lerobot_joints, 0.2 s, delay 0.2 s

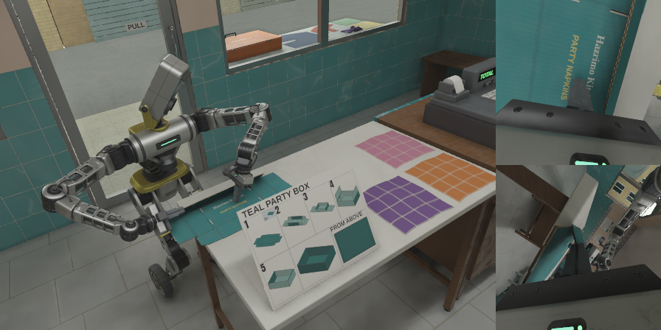R joints 100 67 -122 107 -1 53 115, 385 -134 875, -7 98 -21, -71 10 69, 2. L joints 102 34 -100 92 114 -71 -45, 468 73 857, -5 -34 -94, -99 14 0, 0. Torso joints 266. Base. Camera 1429 -540 1732, -69 49 -54, 63 77 -10
{"right_j1.pos": 100.0, "right_j2.pos": 66.7, "right_j3.pos": -122.2, "right_j4.pos": 106.6, "right_j5.pos": -0.8, "right_j6.pos": 53.1, "right_j7.pos": 115.2, "right_grip.pos": 2, "left_j1.pos": 101.8, "left_j2.pos": 34.1, "left_j3.pos": -100.4, "left_j4.pos": 91.8, "left_j5.pos": 113.6, "left_j6.pos": -71.1, "left_j7.pos": -44.5, "left_grip.pos": 0, "t1.pos": 266.5, "forward.pos": 0.0, "left.pos": 0.0, "turn_left.pos": 0.0}

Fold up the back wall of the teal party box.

{"right_j1.pos": 97.0, "right_j2.pos": 62.1, "right_j3.pos": -123.5, "right_j4.pos": 99.9, "right_j5.pos": 4.7, "right_j6.pos": 59.5, "right_j7.pos": 124.1, "right_grip.pos": 4, "left_j1.pos": 101.2, "left_j2.pos": 33.8, "left_j3.pos": -100.7, "left_j4.pos": 91.3, "left_j5.pos": 113.4, "left_j6.pos": -70.9, "left_j7.pos": -44.8, "left_grip.pos": 0, "t1.pos": 265.9, "forward.pos": 0.0, "left.pos": 0.0, "turn_left.pos": 0.0}
